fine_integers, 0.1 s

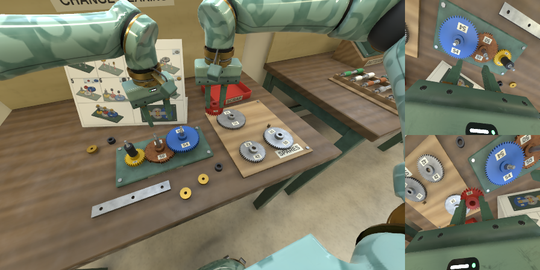R 542 -187 147, 0 0 -100, 29 96 0, 29. L 556 -20 126, 0 0 -100, -20 98 0, 45. Base. Camera 219 -27 411, 62 -23 -75, -35 -94 0
54245,-18728,14659,-4540,-31056,-38,2924,55569,-1979,12589,-3077,31220,-65,4543,0,0,0

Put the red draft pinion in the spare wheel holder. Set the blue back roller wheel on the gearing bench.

54541,-24155,14689,-5077,-30946,94,1752,53737,-5664,12623,-2975,31234,-68,4543,4,-4,-2
